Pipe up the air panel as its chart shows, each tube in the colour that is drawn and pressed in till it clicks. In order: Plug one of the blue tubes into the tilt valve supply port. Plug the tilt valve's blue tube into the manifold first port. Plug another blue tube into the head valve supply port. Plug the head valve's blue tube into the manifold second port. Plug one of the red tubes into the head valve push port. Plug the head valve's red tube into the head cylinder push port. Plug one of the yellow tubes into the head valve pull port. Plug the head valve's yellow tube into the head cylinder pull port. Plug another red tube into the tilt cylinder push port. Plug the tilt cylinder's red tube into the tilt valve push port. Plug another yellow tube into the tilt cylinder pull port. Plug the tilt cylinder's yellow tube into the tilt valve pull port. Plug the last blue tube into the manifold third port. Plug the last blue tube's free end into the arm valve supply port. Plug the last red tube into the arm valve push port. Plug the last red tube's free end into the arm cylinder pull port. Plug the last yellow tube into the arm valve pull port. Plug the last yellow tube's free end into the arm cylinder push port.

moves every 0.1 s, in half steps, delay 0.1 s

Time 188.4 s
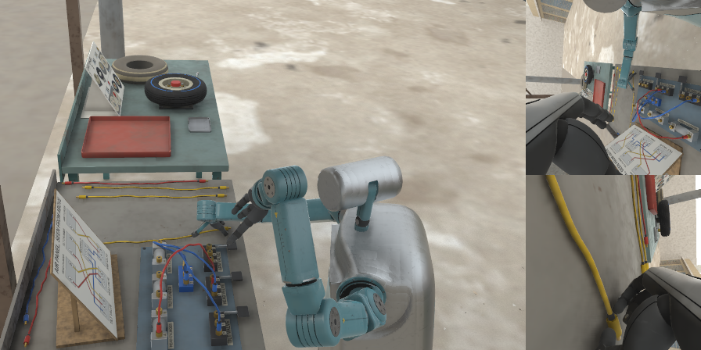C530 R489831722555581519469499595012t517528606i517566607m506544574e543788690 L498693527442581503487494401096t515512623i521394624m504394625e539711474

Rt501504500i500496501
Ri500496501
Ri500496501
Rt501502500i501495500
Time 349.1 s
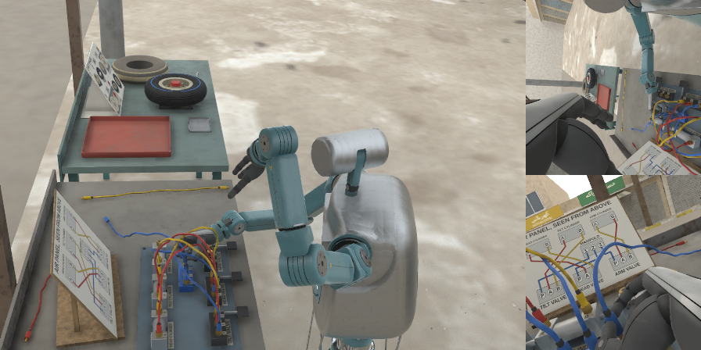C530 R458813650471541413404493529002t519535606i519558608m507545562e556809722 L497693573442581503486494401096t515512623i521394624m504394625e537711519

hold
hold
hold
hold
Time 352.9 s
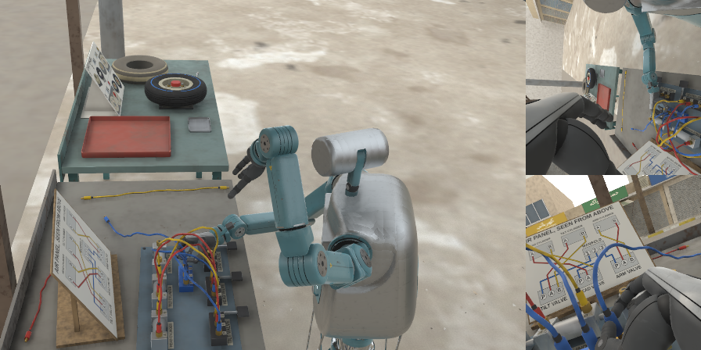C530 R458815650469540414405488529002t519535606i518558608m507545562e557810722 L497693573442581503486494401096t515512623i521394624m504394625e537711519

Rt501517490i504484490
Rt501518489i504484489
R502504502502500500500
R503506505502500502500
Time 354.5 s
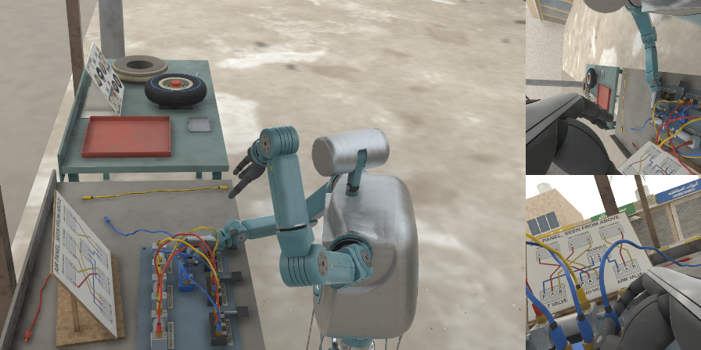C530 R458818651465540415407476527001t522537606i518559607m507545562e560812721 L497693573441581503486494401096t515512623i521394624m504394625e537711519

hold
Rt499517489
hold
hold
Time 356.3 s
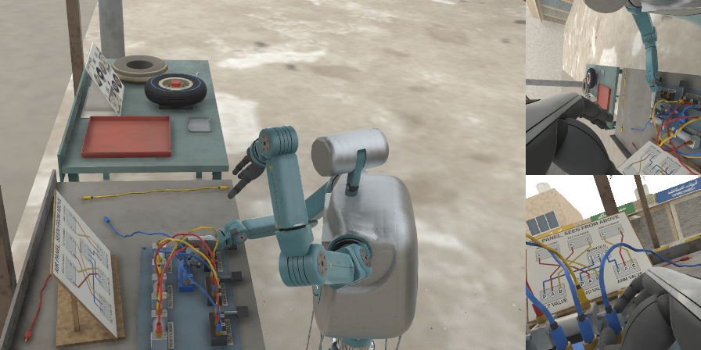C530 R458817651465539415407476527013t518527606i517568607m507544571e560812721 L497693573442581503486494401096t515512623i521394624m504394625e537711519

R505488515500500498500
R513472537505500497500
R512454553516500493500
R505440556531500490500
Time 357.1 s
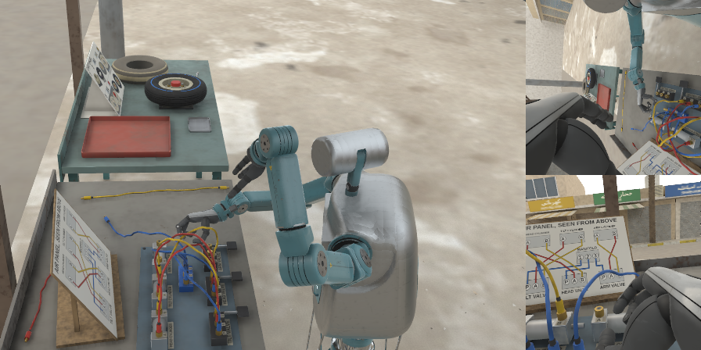C530 R459804666471565430404479521013t518527606i517567607m507543574e554798736 L497693573442581503486494401096t515512623i521394624m504394625e537711519

R485482556544498484500
R487488557542498486500
R490492549535498488500
R492496541528498491500e484462509
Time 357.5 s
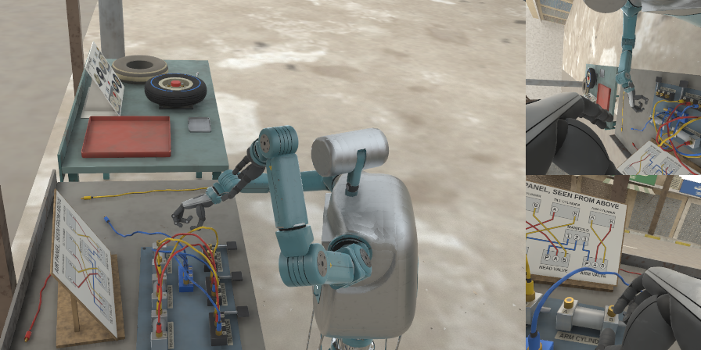C530 R456801678480587454402485514013t518527606i517567607m507543574e545785739 L497693573442581503486494401096t515512623i521394624m504394625e537711519

R495498527517498495500
R498498512509500498500
hold
hold
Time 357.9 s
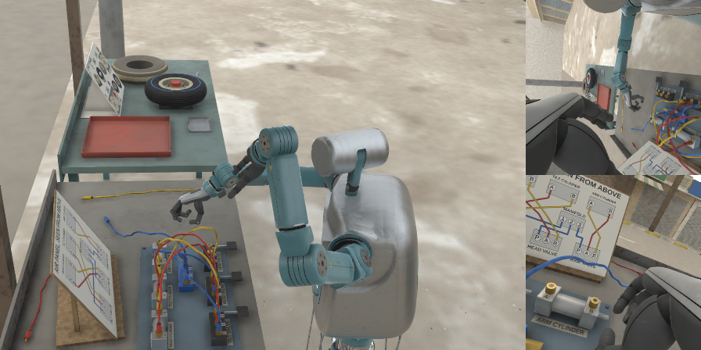C530 R455801685484593467401487511013t518527606i517567607m507543574e543780741 L497693573442581503486494401096t515512623i521394624m504394625e537711519

hold
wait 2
R500502498
hold
hold
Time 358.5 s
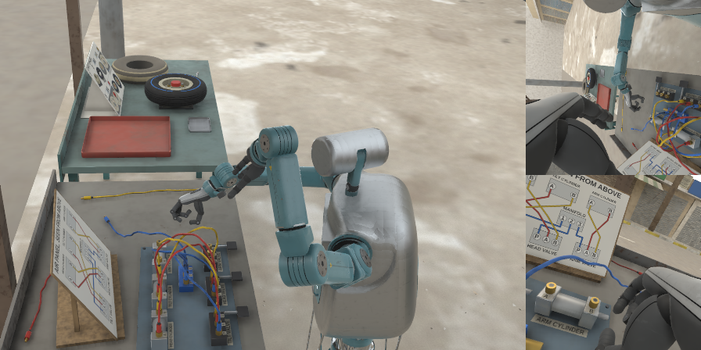C530 R455801684484593467401487511013t518527606i517567607m507543574e543780740 L497693573442581503486494401096t515512623i521394624m504394625e537711519

hold
B500496503
B501488510
B502478519
B503468528
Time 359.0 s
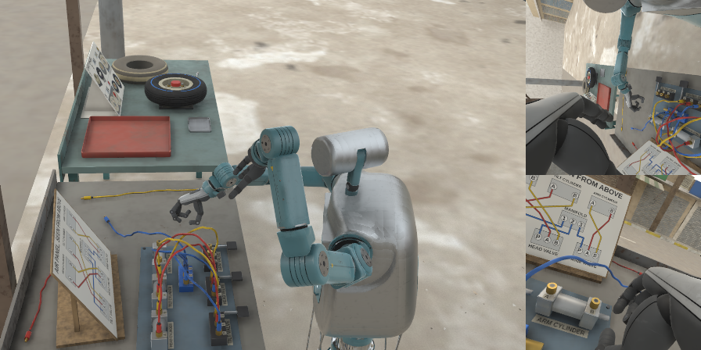C530 R454801684485593467401487510013t518527606i517567607m507543574e541780742 L498693573442581503487494401096t515512623i521394624m504394625e539711520

B504458535
B505451542
B506445547
B507440551
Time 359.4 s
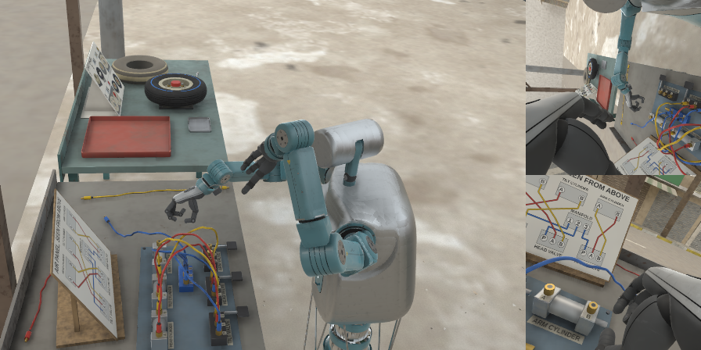C530 R450801686488593466401487499013t518527606i517567607m507543574e530780752 L505693581442581496498494400096t515512623i521394624m504394625e551711532

B508437554
B508435555
B508436555
B507438553
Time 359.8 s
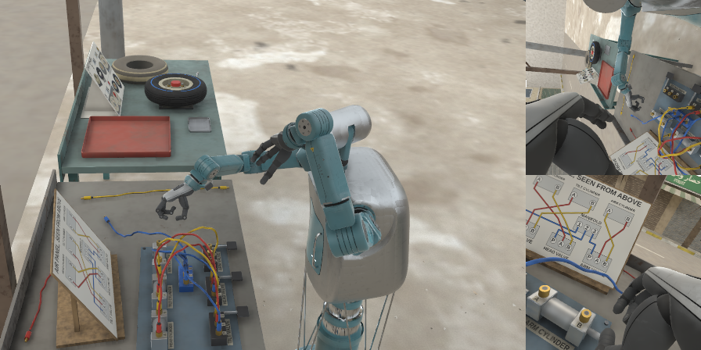C530 R442801688494593464402487483013t518527606i517567607m507543574e510780767 L513693594443581487514494401096t515512623i521394624m504394625e567711553

B507442550
B506448545
B505455539
B504463533
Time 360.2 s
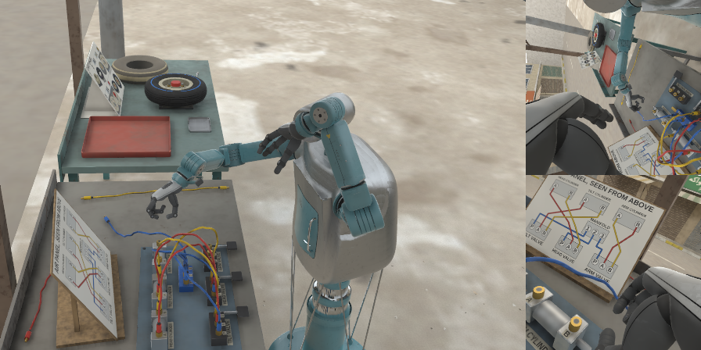C530 R434801689500593464406487468013t518527606i517567607m507543574e489780777 L520693607446581478530494405096t515512623i521394624m504394625e579711575

B503472525
B501481516
B500492507
hold
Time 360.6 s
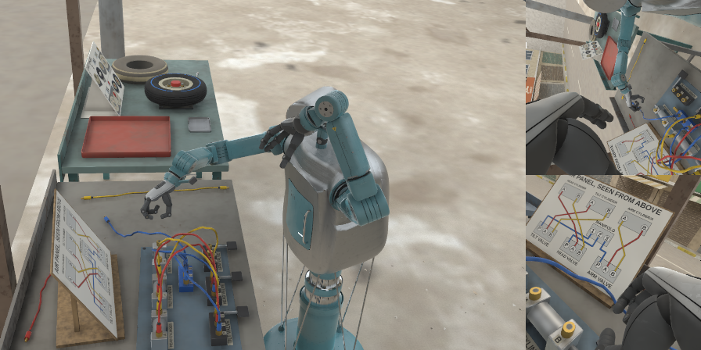C530 R430801689503593464409487460013t518527606i517567607m507543574e478780781 L522693614448581473537494407096t515512623i521394624m504394625e584711586

hold
hold
hold
hold
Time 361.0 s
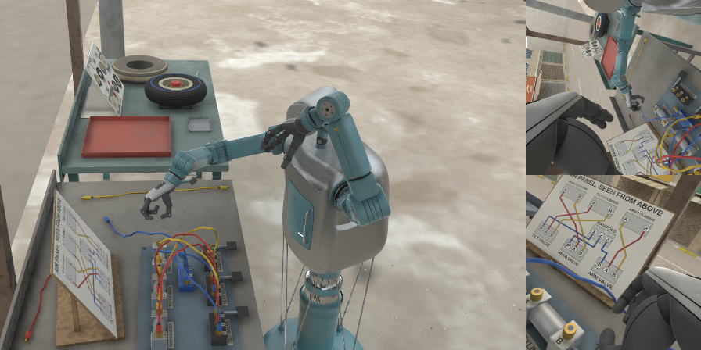C530 R430801688503593464409487460013t518527606i517567607m507543574e478780781 L522693613448581473537494407096t515512623i521394624m504394625e584711586

hold
R477504512509500504500
R454508526523498507500
R432514536533496510500
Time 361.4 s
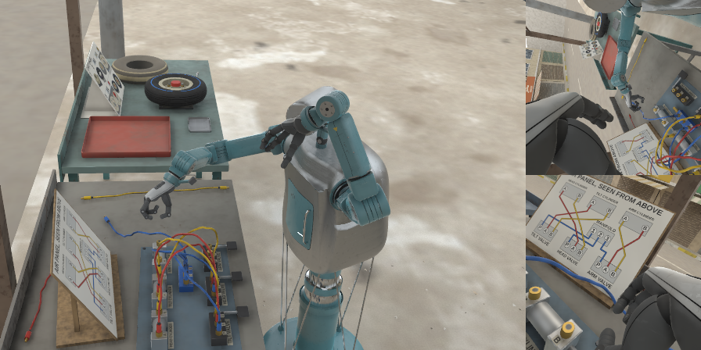C530 R429801689502594466409487460013t518527606i517567607m507543574e478780781 L522693613448581473537494407096t515512623i521394624m504394625e584711586

R418518543540496514500
R413522550544496515500
R412526554546496517500
R414530555547496519500
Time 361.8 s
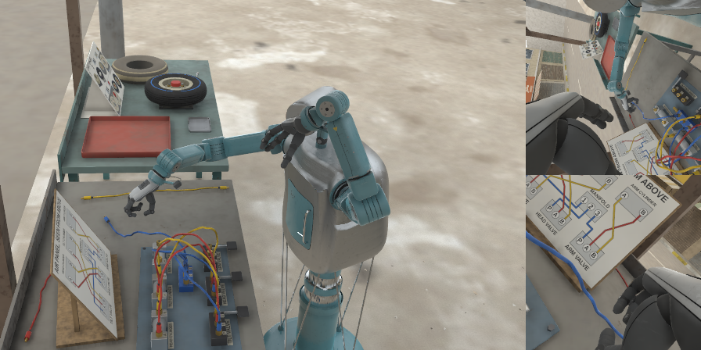C530 R412805699494600493412492454013t518527606i517567607m507543574e474774775 L522693613448581473538494408096t515512623i521394624m504394625e584711587

R418534553547498519500
R425538553543498519500
R431540552541496518500
R440540545537496517500
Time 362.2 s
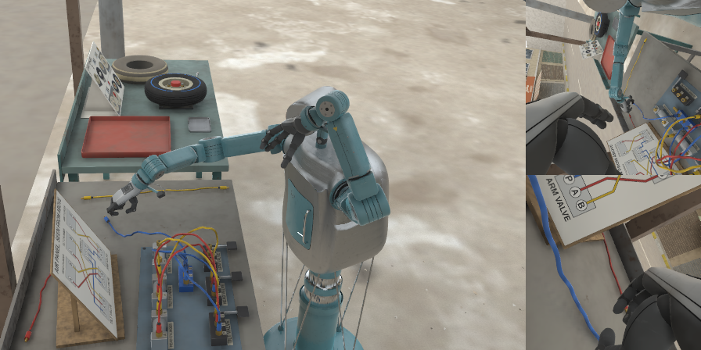C530 R394812712481595526414497450013t518527606i517567607m507543574e472770766 L522693613448581473538494408096t515512623i521394624m504394625e584711587

R452538536531498516500
R466536526524498513500
R478534518517498509500
R490522510
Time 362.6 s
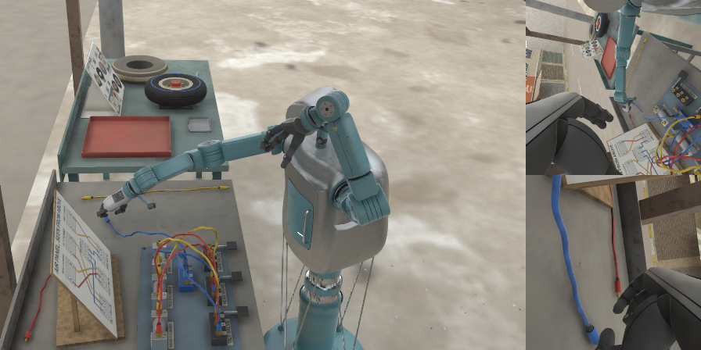C530 R383820721471584547415500448013t518527606i517567607m507543574e472771758 L522693613448581473538494408096t515512623i521394624m504394625e584711587

R497508504504500503500
hold
R500500498500500500500
hold
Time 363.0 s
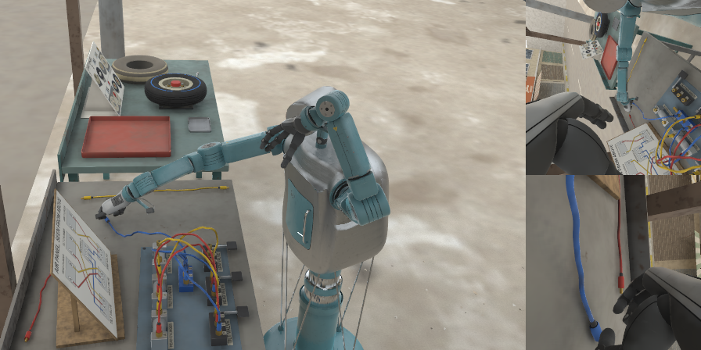C530 R381823723469581550415500447013t518527606i517567607m507543574e473772756 L522693614448581473537494407096t515512623i521394624m504394625e584711587

R498502500
R495510505
R492520511
R489528514500502500500
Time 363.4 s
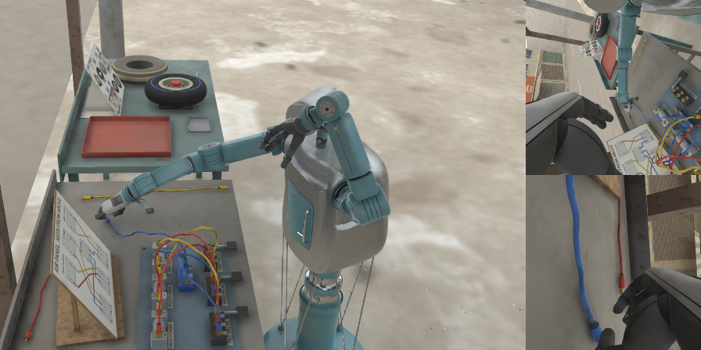C530 R381823723469581550415500447013t518527606i517567607m507543574e473772756 L522693613448581473537494407096t515512623i521394624m504394625e584711587

R489528516
R491526515
R491522513
R494518509
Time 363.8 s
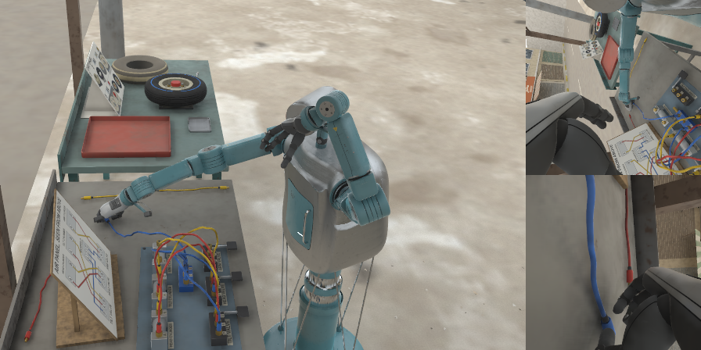C530 R379829726470581550414500448013t518527606i517567607m507543574e474774752 L522693613448581473537494408096t515512623i521394624m504394625e584711587

R495512507
R497508506
Ri500501501
hold
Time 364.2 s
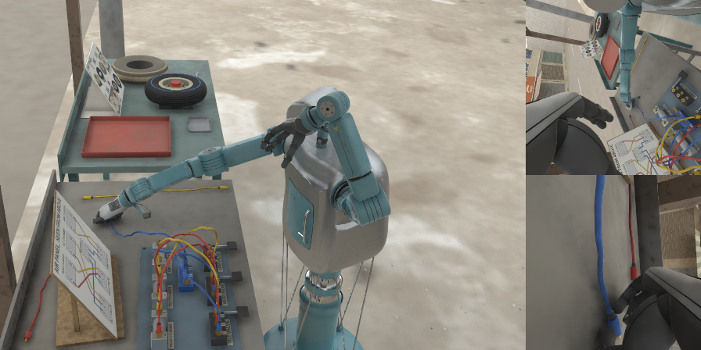C530 R378831728469581550415500448013t517527606i517566607m507543574e474774750 L523693613448581473537494408096t515512623i521394624m504394625e584711587

Rt501502501i500499501
Rt500504501i500496501
hold
Rt501504501i501496501
Rt501503500i501496501
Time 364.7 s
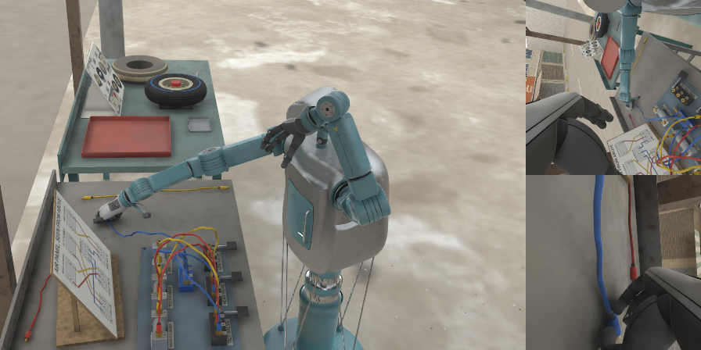C530 R377831728469581550415500448008t517530606i518564607m507543574e474774750 L522693613448581473537494407096t515512623i521394624m504394625e584711586

Ri501496501
Rt501502500i500495501
Rt500502500i500495500
Rt500499500i499500500
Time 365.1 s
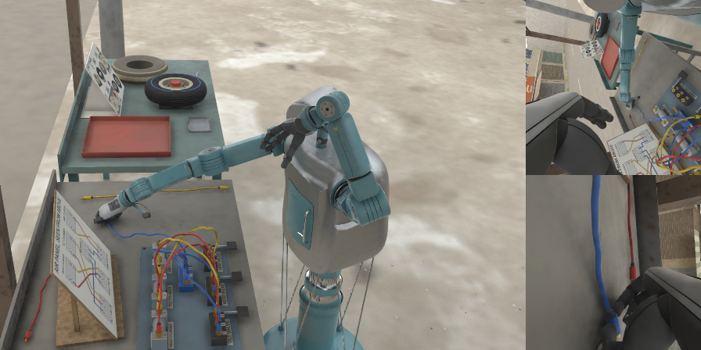C530 R377831728469581550415499448004t517533606i518560608m507543574e474774750 L522693613448581473537494408096t515512623i521394624m504394625e584711587

Rt501505497i501495497m500500499
Rt502512493i502489493m500500497
Rt502516491i503485491
Rt502515492m500500497
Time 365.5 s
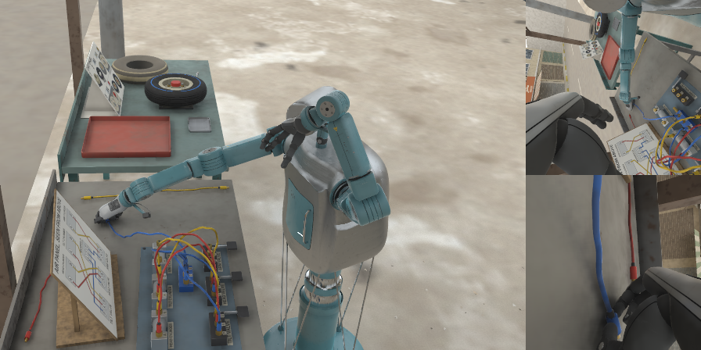C530 R377831728469581550415499448002t517534605i518559607m507543573e474774750 L522693613448581473537494407096t515512623i521394624m504394625e584711587

Rt502516492i503484492m500500497
Ri503484491m500500497
Rt502516491m500500497
hold
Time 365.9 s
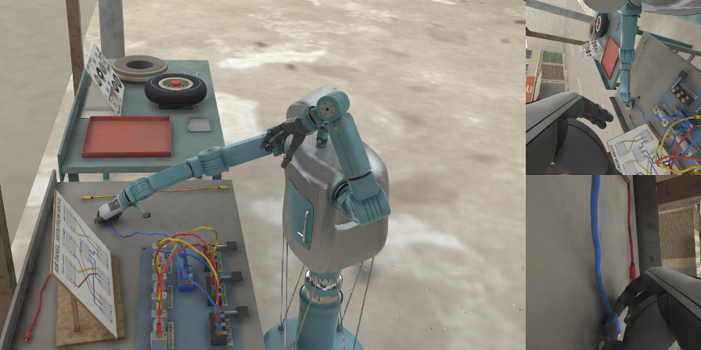C530 R377831728469581550415499448001t517534606i519559607m507543569e474774750 L522693613448581473537494407096t515512623i521394624m504394625e584711587

Rm500500497
R504504501
R509486498500502498500m500500497
R516460491
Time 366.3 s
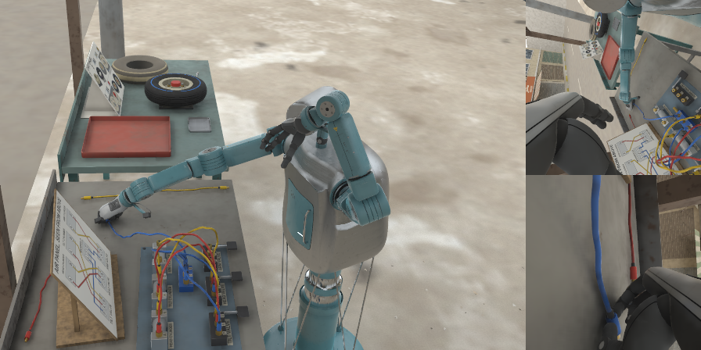C530 R378831728470581550414500448002t517534606i518559607m507543565e474774750 L522693613448581473537494407096t515512623i521394624m504394625e584711587

R532432484498502500500t502515492i503485492m500501498e488478563
R551418479496504497500t501512493i502488493
R565418480494504497500t502514492i503486492m500501499
R574422478494504497500t502516491i503485490
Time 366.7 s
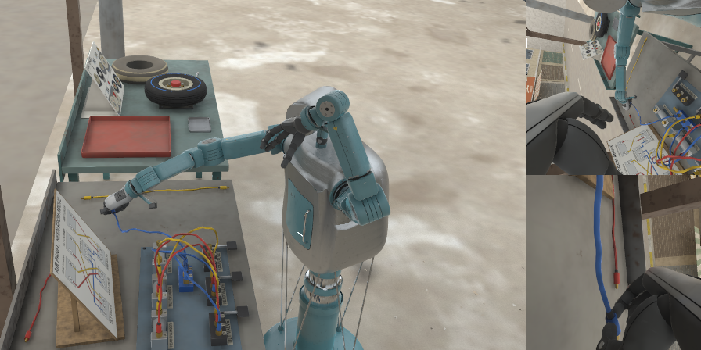C530 R386816724471582549413500450002t518534606i518558608m507544563e472770762 L522693614448581473537494407096t515512623i521394624m504394625e584711587

R580426479497506495500t502516490i504484490
R584428478497506495500
R586434476495506495500
R590440477493506495500
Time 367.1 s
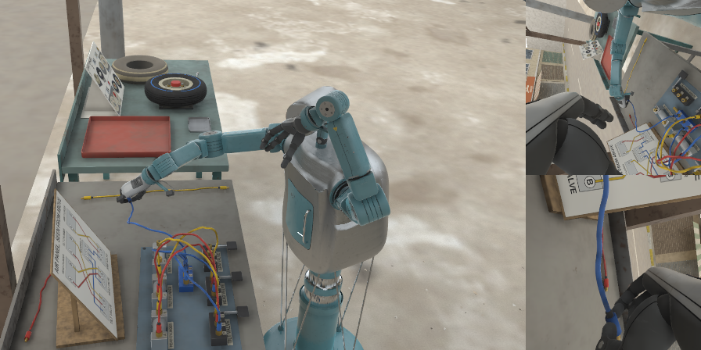C530 R403801719474585547412499453002t518534606i518558608m507545562e472767771 L522693613448581473537494407096t515512623i521394624m504394625e584711587

R593446471493506495500e497482506
R594454467493506495500
R597462464491506494500
R599470460491506494500
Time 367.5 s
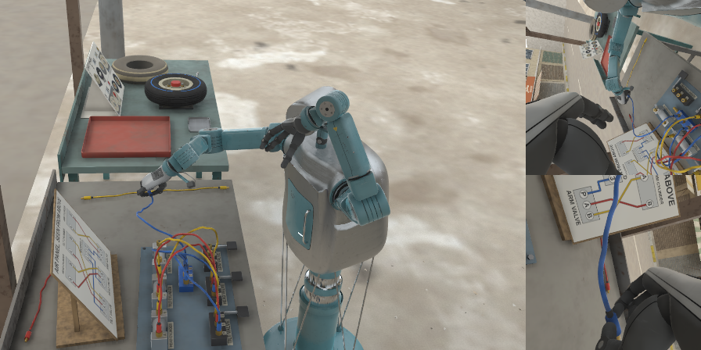C530 R423790713478588542410499456002t518534606i518558608m507545562e471764773 L522693613448581473537494407096t515512623i521394624m504394625e584711587

R600480456489506492500e496490471
R599488454487506491500e494472470
R597496452487506493500e492460468
R597504450487508493500e493460462
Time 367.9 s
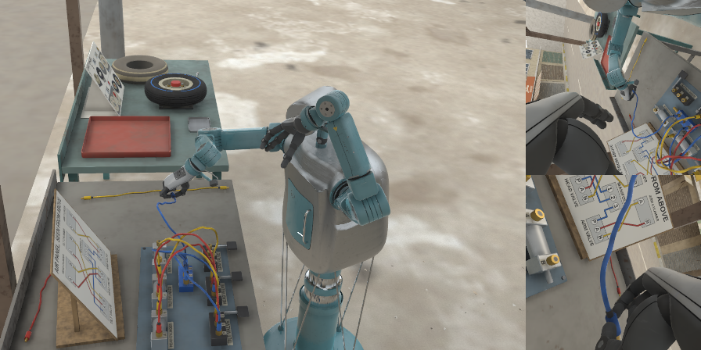C530 R444787704483592535409499460002t519534606i518558608m507545562e470761768 L522693614448581473537494407096t515512623i521394624m504394625e584711587

R596508447483508491500e496460458
R592508445478506490500e497460461
R582508445472506488500e501462465
R572508447466508487500e501466476
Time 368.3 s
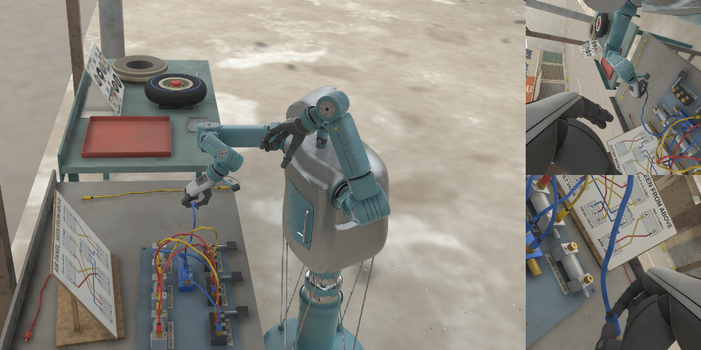C530 R465789692490597522407499464002t519534606i518558608m507545562e469753760 L522693613448581473537494408096t515512623i521394624m504394625e584711586

R556508452464506487500e502468488
R541508455464506487500e500480500
R528506461464506487500e498500510
R521506465464504487500t500515492i503486491
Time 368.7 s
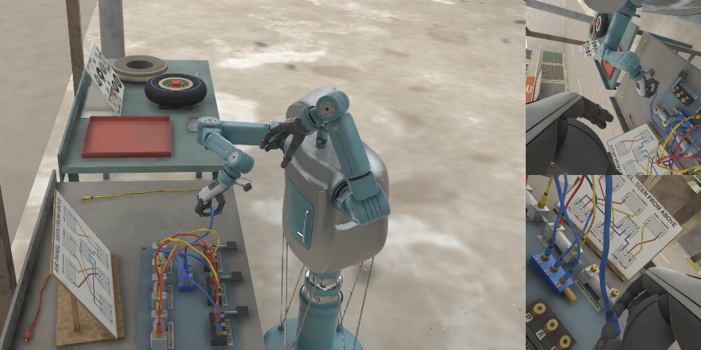C530 R476790681499600497405499469002t519534606i518558608m507545562e470746757 L522693614448581473537494407096t515512623i521394624m504394625e584711587

R512504468462504488500t499510494i502489493m500501499
R506506471462504488500t499506497i502493496
R501508472463504489500e503552525
R499508473463504491500m500500501
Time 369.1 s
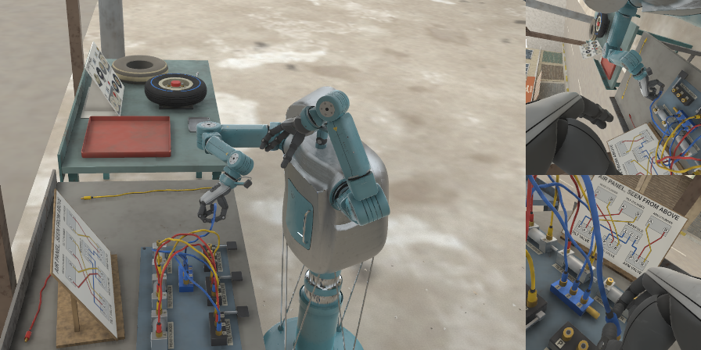C530 R479791673508595470404499472003t518534606i519558608m507546562e469753760 L522693614448581473537494407096t515512623i521394624m504394625e584711587

R499512473463504491500
R499516475461504490500
R499522475462504488500
R498528477463504489500t500508496i500492495
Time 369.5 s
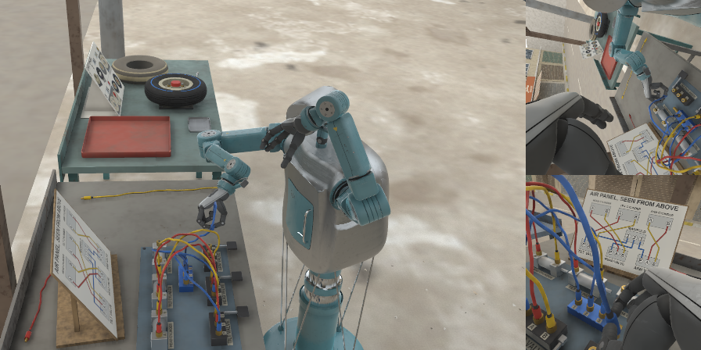C530 R479794666513582445403499476003t517534606i520558608m507546563e471764766 L522693613448581473537494407096t515512623i521394624m504394625e584711586

R498538479463502491500t500507497i500493496
R500544482465502491500t500508496i501492495e525566529
R501550486469504492500t501509495i502490494e528562526
R500554490473504495500t501511494i502489493e530560522
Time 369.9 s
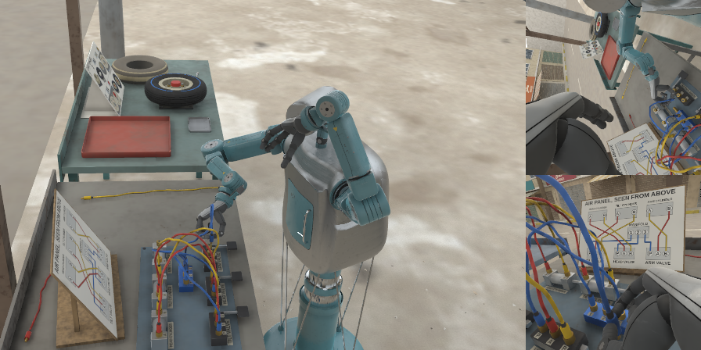C530 R479801661518565426403501478003t517534606i518558608m507546563e475778772 L522693614448581473537494407096t515512623i521394624m504394625e584711586

R501552496480502496500t502513493i503487492
R500542500486500497500t501511494i502489493
R500524500492500498500t501507496i502492495m500500499
Ri502493496
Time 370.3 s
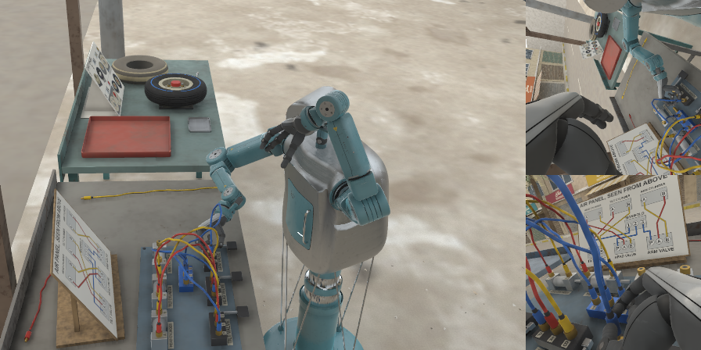C530 R479810660518554418402501479003t517534606i518558608m507546563e481788776 L522693614448581473537494407096t515512623i521394624m504394625e584711587

hold
Rt500507497
hold
hold
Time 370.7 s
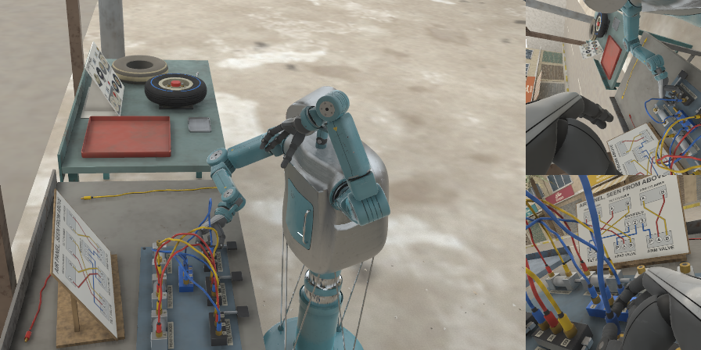C530 R479811660518553417402501479003t517534606i519558608m507546562e482790777 L522693613448581473537494407096t515512623i521394624m504394625e584711587

hold
hold
hold
hold
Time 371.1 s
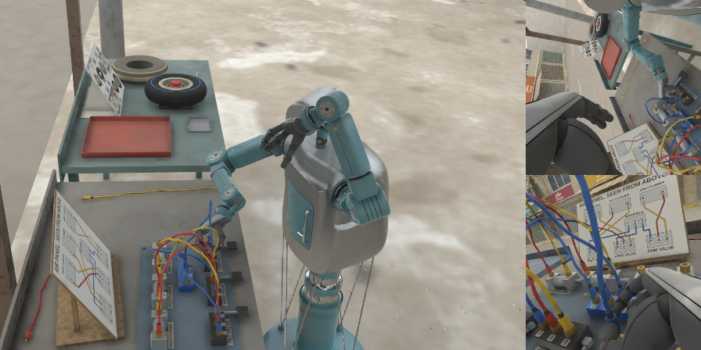C530 R479811660518553417402501479003t517534606i519558608m507546562e482790777 L522693613448581473537494407096t515512623i521394624m504394625e584711587

hold
hold
hold
hold
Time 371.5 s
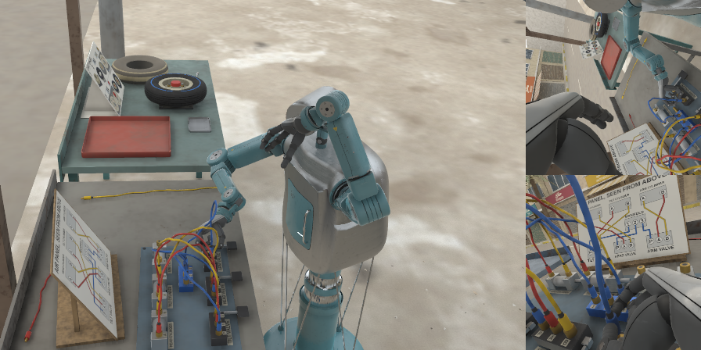C530 R479811660518553417402501479003t517534606i519558608m507546562e482790777 L522693613448581473537494408096t515512623i521394624m504394625e584711587

hold
R498502500502500500500
R498504500508500502500
R498508502512500500500
R500508502510500500500
R500508500
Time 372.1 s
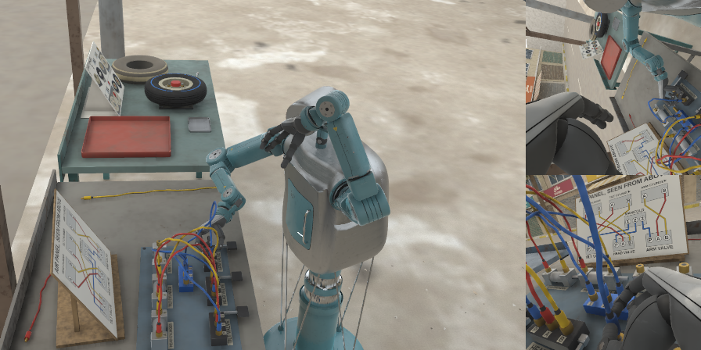C530 R479812660518558421402501479003t517534606i519558608m507546562e481788775 L522693613448581473537494408096t515512623i521394624m504394625e584711587

R500508500
R500508500
hold
R500506500t502508496i501491494m500500501
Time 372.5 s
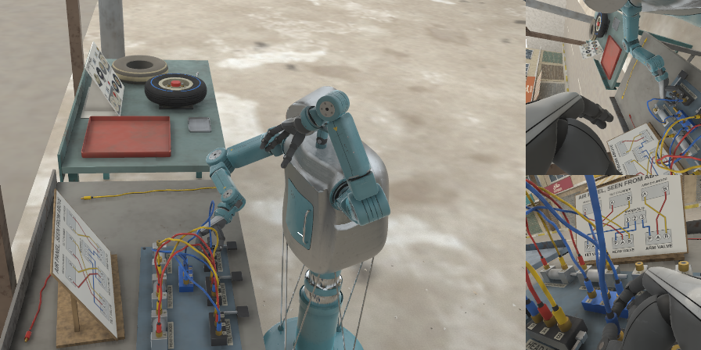C530 R479813660518559421402501479003t517534606i519558608m507546562e481788775 L522693614448581473537494407096t515512623i521394624m504394625e584711587

Rt502511495i501489493
R500504500t502512494i502488493
Rt502514492i503486491
Rt501516491i501485490
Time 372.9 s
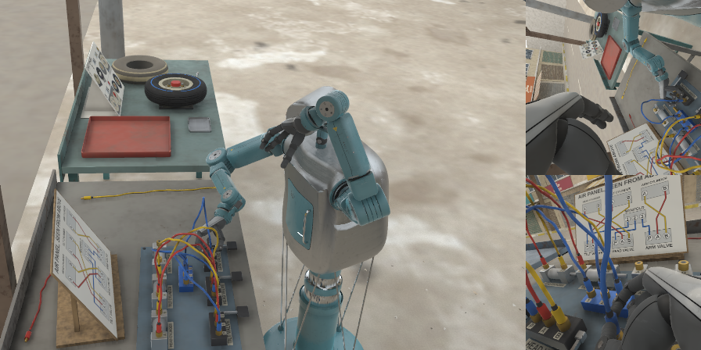C530 R479814661518559421402502479002t519534606i523557607m507546563e481789775 L522693614448581473537494407096t515512623i521394624m504394625e584711587

Rt501517491
Ri502484490
hold
hold
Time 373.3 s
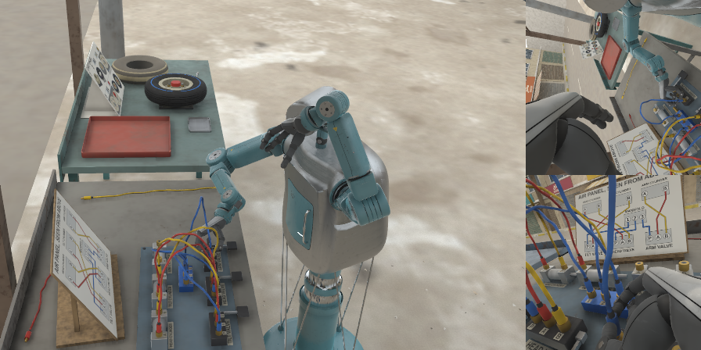C530 R479814660518559421402501479002t518534606i519558607m507546563e481789775 L522693613448581473537494408096t515512623i521394624m504394625e584711587

hold
hold
hold
hold
